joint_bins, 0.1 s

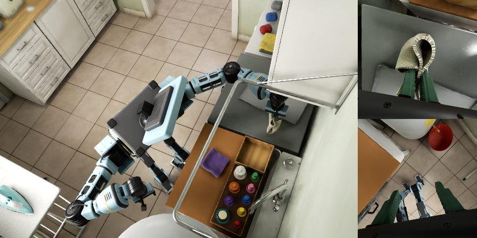R joints 152 69 -96 135 -65 98 -94, 342 -281 166, 1 0 -100, -31 -95 -1, 66. L joints 138 62 -99 71 95 -97 -65, 558 522 131, 3 1 -100, -95 -29 -4, 10. Torso joints 360. Base. Camera 862 -259 1596, -43 25 -87, 72 68 -16

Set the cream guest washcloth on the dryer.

128 128 128 128 128 128 128 153 126 135 128 140 124 135 134 18 128 128 128 128
